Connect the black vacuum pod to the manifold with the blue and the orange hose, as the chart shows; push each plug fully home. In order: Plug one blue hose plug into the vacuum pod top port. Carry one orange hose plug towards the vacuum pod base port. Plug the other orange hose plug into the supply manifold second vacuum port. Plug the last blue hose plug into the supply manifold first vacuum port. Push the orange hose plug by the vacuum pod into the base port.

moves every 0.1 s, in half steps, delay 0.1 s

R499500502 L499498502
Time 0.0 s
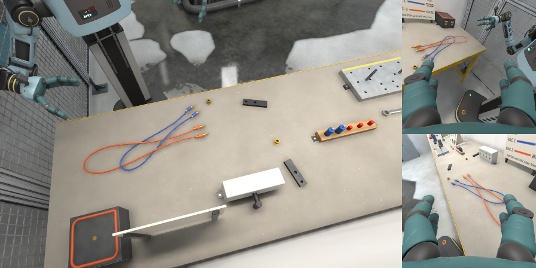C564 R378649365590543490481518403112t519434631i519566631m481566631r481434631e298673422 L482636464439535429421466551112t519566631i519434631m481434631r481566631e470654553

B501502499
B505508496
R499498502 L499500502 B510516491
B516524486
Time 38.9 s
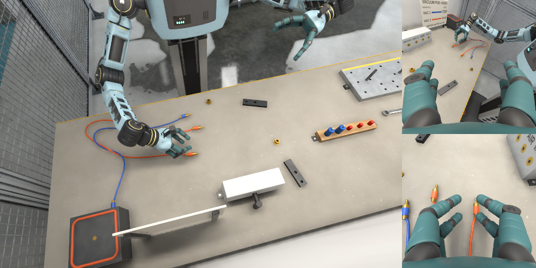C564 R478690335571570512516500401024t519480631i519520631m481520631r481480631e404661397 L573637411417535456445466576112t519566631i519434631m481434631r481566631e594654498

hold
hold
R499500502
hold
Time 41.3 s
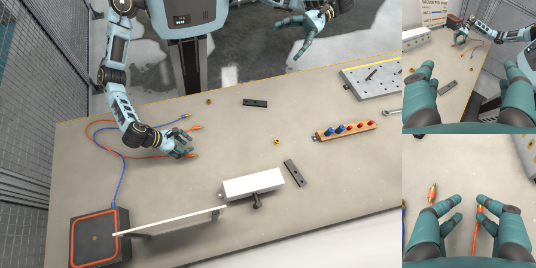C564 R479693336570570512517500401024t519480631i519520631m481520631r481480631e405662397 L573637411417535456445466576112t519566631i519434631m481434631r481566631e594654498

hold
hold
hold
hold
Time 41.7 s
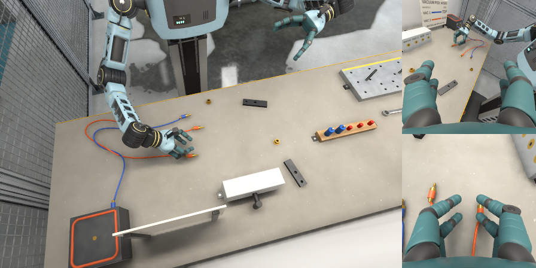C564 R479693336570570512517500401024t519480631i519520631m481520631r481480631e405662397 L573637411417535456445466576112t519566631i519434631m481434631r481566631e594654498

hold
hold
hold
hold
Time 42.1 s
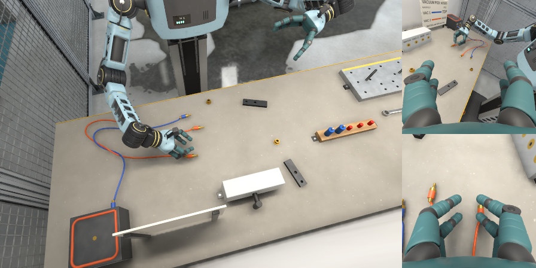C564 R479693336570570512517500401024t519480631i519520631m481520631r481480631e405662397 L573637411417535456445466576112t519566631i519434631m481434631r481566631e594654498

hold
hold
hold
hold
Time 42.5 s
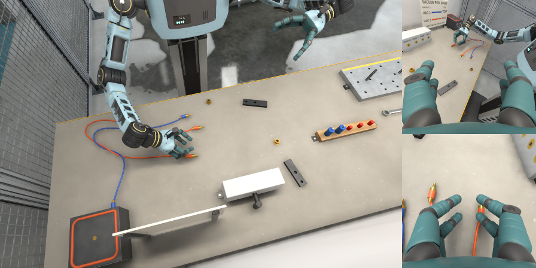C564 R479693336570570512517500401024t519480631i519520631m481520631r481480631e405662397 L573637411417535456445466576112t519566631i519434631m481434631r481566631e594654498

hold
hold
hold
hold
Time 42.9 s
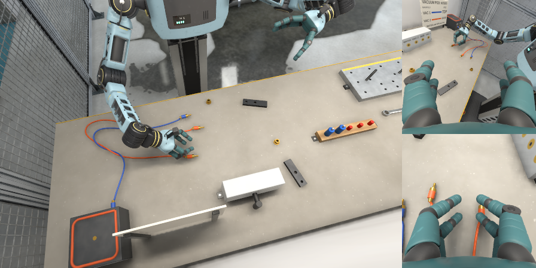C564 R479693336570570512517500401024t519480631i519520631m481520631r481480631e405662397 L573637411417535456445466576112t519566631i519434631m481434631r481566631e594654498

hold
hold
hold
hold
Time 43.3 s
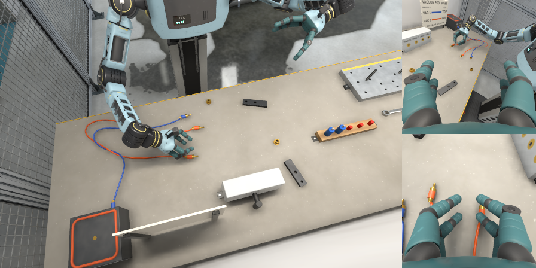C564 R479693336570570512517500401024t519480631i519520631m481520631r481480631e405662397 L573637411417535456445466576112t519566631i519434631m481434631r481566631e594654498

hold
hold
hold
hold
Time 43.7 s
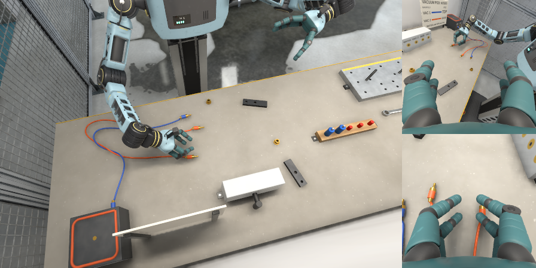C564 R479693336570570512517500401024t519480631i519520631m481520631r481480631e405662397 L573637411417535456445466576112t519566631i519434631m481434631r481566631e594654498

hold
hold
hold
hold
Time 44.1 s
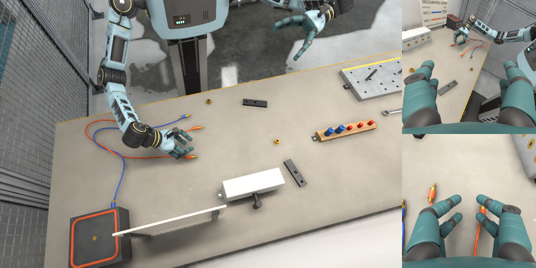C564 R479693336570570512517500401024t519480631i519520631m481520631r481480631e405662397 L573637411417535456445466576112t519566631i519434631m481434631r481566631e594654498

hold
hold
hold
hold
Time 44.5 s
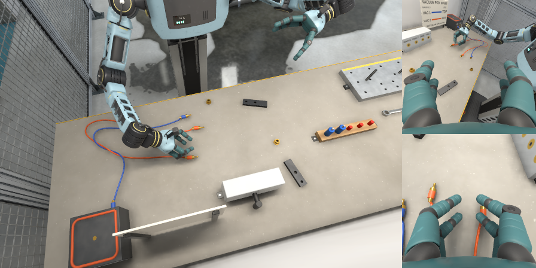C564 R479693336570570512517500401024t519480631i519520631m481520631r481480631e405662397 L573637411417535456445466576112t519566631i519434631m481434631r481566631e594654498

hold
hold
hold
hold
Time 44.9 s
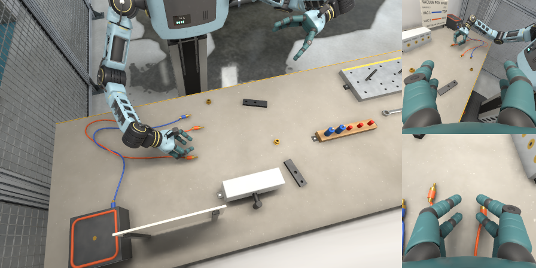C564 R479693336570570512517500401024t519480631i519520631m481520631r481480631e405662397 L573637411417535456445466576112t519566631i519434631m481434631r481566631e594654498

hold
hold
hold
hold
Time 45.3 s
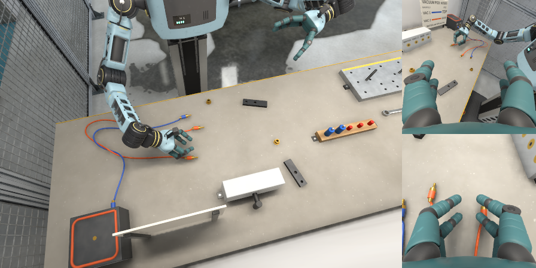C564 R479693336570570512517500401024t519480631i519520631m481520631r481480631e405662397 L573637411417535456445466576112t519566631i519434631m481434631r481566631e594654498

hold
hold
hold
hold
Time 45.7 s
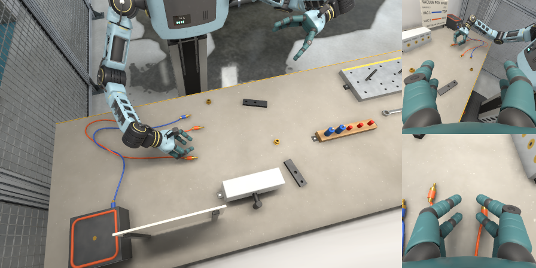C564 R479693336570570512517500401024t519480631i519520631m481520631r481480631e405662397 L573637411417535456445466576112t519566631i519434631m481434631r481566631e594654498

hold
hold
hold
hold
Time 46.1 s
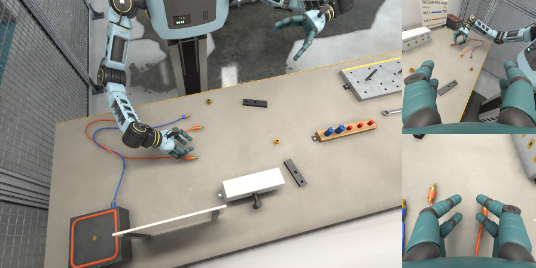C564 R479693336570570512517500401024t519480631i519520631m481520631r481480631e405662397 L573637411417535456445466576112t519566631i519434631m481434631r481566631e594654498

hold
hold
hold
hold
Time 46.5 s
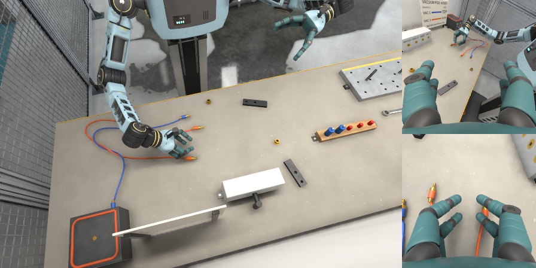C564 R479693336570570512517500401024t519480631i519520631m481520631r481480631e405662397 L573637411417535456445466576112t519566631i519434631m481434631r481566631e594654498

hold
hold
hold
hold
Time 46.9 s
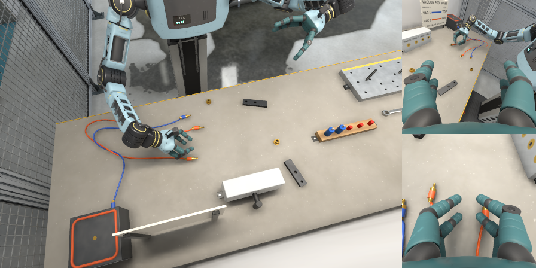C564 R479693336570570512517500401024t519480631i519520631m481520631r481480631e405662397 L573637411417535456445466576112t519566631i519434631m481434631r481566631e594654498

hold
hold
hold
R497500489500502500500
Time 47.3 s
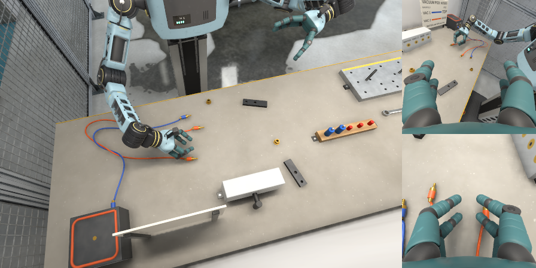C564 R479693336570570512517500401024t519480631i519520631m481520631r481480631e405662397 L573637411417535456445466576112t519566631i519434631m481434631r481566631e594654498

R494498474500506500500
R490498459500508500500
R490498451500510500500
R490500454500510500500
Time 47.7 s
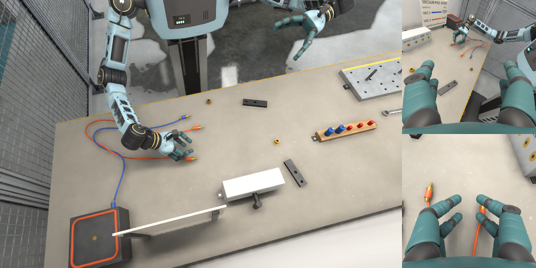C564 R479693333571570510515500401024t519480631i519520631m481520631r481480631e406661396 L573636411417535456445466576112t519566631i519434631m481434631r481566631e594654498

R491500461500510500500
R494498474
hold
hold
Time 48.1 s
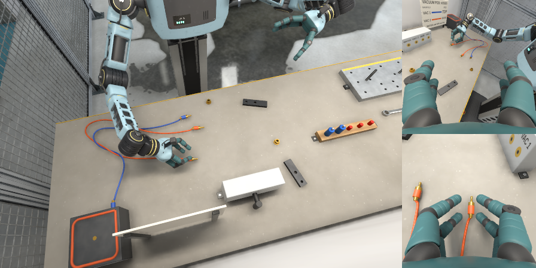C564 R478693326571570508510501401024t519480631i519520631m481520631r481480631e409659393 L573637411417535456445466576112t519566631i519434631m481434631r481566631e594654498

hold
hold
hold
hold
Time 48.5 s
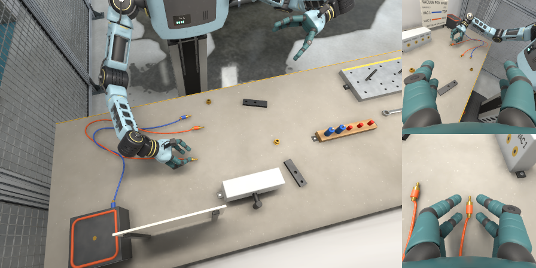C564 R477693325571570507509500400024t519480631i519520631m481520631r481480631e409659393 L573637411417535456445466576112t519566631i519434631m481434631r481566631e594654498

hold
hold
hold
hold
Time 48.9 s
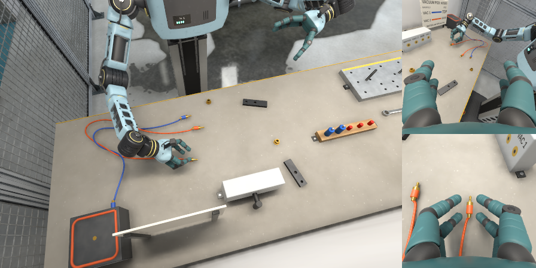C564 R477693325571570507509500400024t519480631i519520631m481520631r481480631e409659393 L573637411417535456445466576112t519566631i519434631m481434631r481566631e594654498

hold
hold
R504512497498506499500t500503500i500497500m500496500r500503500
R507524495497510501500t500506498i500492498m500491497r500508498
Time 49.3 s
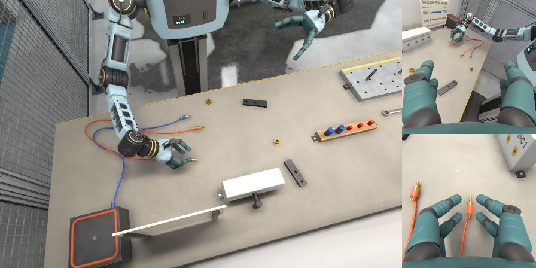C564 R477693325571570507509500400024t519480631i519520631m481520631r481480631e409659393 L573637411417535456445466576112t519566631i519434631m481434631r481566631e594654498

R507534495497510501500t500503500i500497500m500497500r500503500
R504536497499508502500t500508497i500490496m500489496r500511496
R500534500t500499501i500501501m500502501r500499501
R500528500i500502501
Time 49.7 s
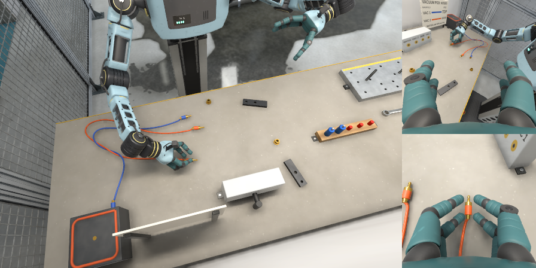C564 R479697324571570503505499400014t519485631i519515630m481515630r481485630e410660394 L573637411417535456445466576112t519566631i519434631m481434631r481566631e594654498

R499518502
hold
hold
hold
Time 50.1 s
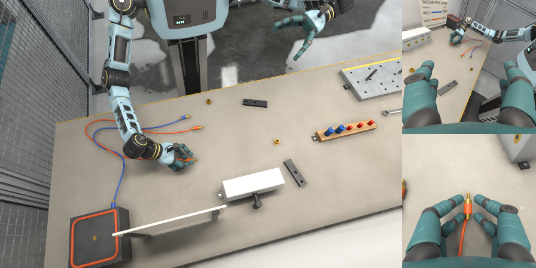C564 R479701324571571503504500400016t519484631i519516631m481516631r481485631e411661394 L573636411417535456445466576112t519566631i519434631m481434631r481566631e594654498

Rr500498500
hold
Rr500497501
hold
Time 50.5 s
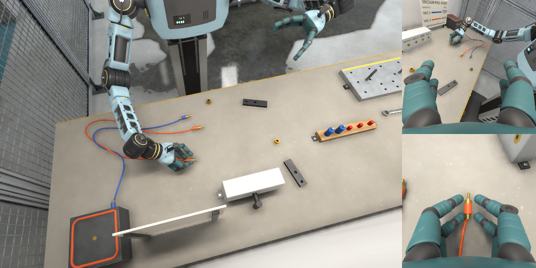C564 R479701324571571502504499400017t519484631i519516631m481516631r481485630e411661394 L573637411417535456445466576112t519566631i519434631m481434631r481566631e594654498

Rr500497501
Rt500502500i500499500m500500501r500498501
Rt500506500i500495500m500496500r500503501
Rr500504501
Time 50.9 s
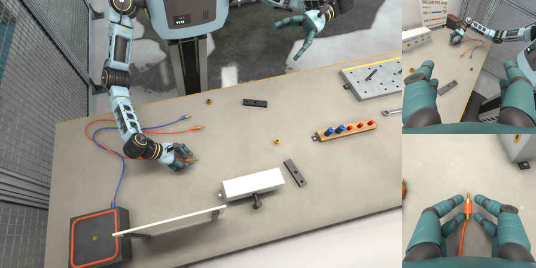C564 R479701324571571502504499400017t519484631i519516631m481516631r481484631e411661394 L573637411417535456445466576112t519566631i519434631m481434631r481566631e594654498

Rt500506500i500495500m500495500
Rt500506500i500495500m500495500r500506500
Rt500506499i500495500m500495500r500506499
Ri500495500m500495500r500507499
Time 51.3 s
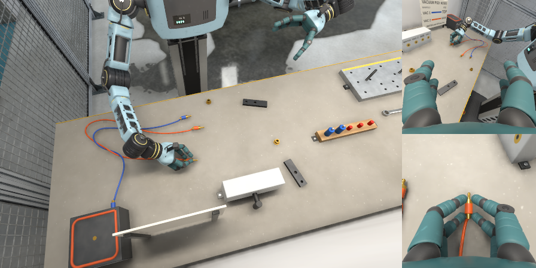C564 R479701325571571503504500400004t519491631i519511631m481512631r481486632e411661394 L573636411417535456445466576112t519566631i519434631m481434631r481566631e594654498

Rt500503500i500495500m500500499r500502499
Rt500502499i500496498m500495498r500506498
Rt500510495i500485492m500483492r500518492
Rt500518489i500474483m500471484r500530483
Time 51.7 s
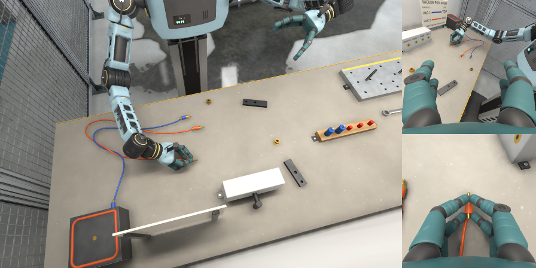C564 R479701324571571503504500400000t519494631i519508632m481511631r481487632e411661394 L573636411417535456445466576112t519566631i519434631m481434631r481566631e594654498

Rt500522486i500468477m500466477r500536477
hold
Rr500535477
hold
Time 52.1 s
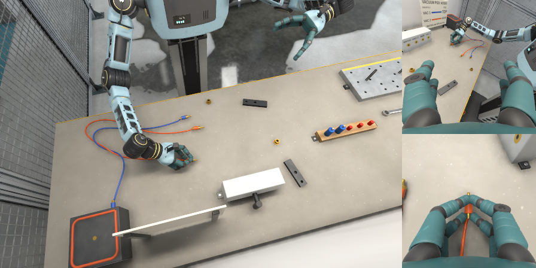C564 R479701324571571503504500400000t519496630i519506630m481508631r481489631e411661394 L573636411417535456445466576112t519566631i519434631m481434631r481566631e594654498

hold
R498490499
R497476501
R494448503498502499500
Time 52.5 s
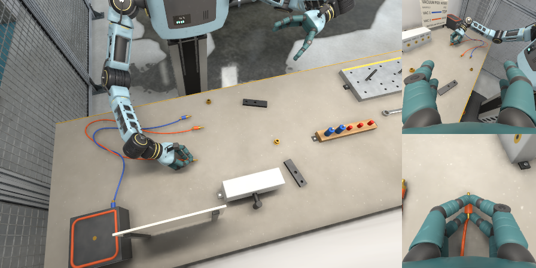C564 R479700324571571503504500400000t519496630i519506630m481508631r481489631e411661394 L573637411417535456445466576112t519566631i519434631m481434631r481566631e594654498

R486422509498506499500
R467400519499514497500e453496516
R448388529501522498500
R429386539501530498500m500467477
